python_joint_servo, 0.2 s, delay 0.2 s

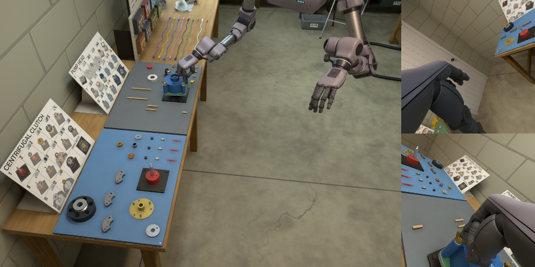R joints -17 9 104 -21 -38 38, 431 -366 139, 28 -10 -96, 90 -33 29, 0, tips 21 44 81, 20 44 123, 5 43 74, -11 40 66, -27 38 60. L joints 11 34 126 25 -82 1, 522 387 408, 26 20 -94, -95 24 -21, 96, tips 15 12 123, 26 -105 124, 5 -106 125, -16 -106 122, -40 -102 103. Torso joints 738. Base. Camera 1569 615 1213, -57 -43 -70, -61 80 0
right.servo_j([-0.299, 0.165, 1.808, -0.358, -0.666, 0.658])
right.gripper.move(0.000)
right.move_thumb(0.021, 0.044, 0.081)
right.move_index(0.020, 0.044, 0.123)
right.move_middle(0.005, 0.043, 0.074)
right.move_ring(-0.011, 0.040, 0.066)
right.move_little(-0.027, 0.038, 0.060)
left.servo_j([0.200, 0.599, 2.201, 0.439, -1.431, 0.025])
left.gripper.move(0.096)
left.move_thumb(0.015, 0.012, 0.123)
left.move_index(0.026, -0.105, 0.124)
left.move_middle(0.005, -0.106, 0.125)
left.move_ring(-0.016, -0.106, 0.122)
left.move_little(-0.040, -0.102, 0.103)
torso.move(0.738)
base.move(0.000, 0.000, 0.000)

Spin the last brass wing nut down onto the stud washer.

right.servo_j([-0.325, 0.220, 1.768, -0.358, -0.611, 0.722])
right.move_thumb(0.021, 0.043, 0.080)
right.move_index(0.020, 0.048, 0.124)
right.move_middle(0.005, 0.043, 0.075)
left.servo_j([0.199, 0.601, 2.201, 0.440, -1.430, 0.026])
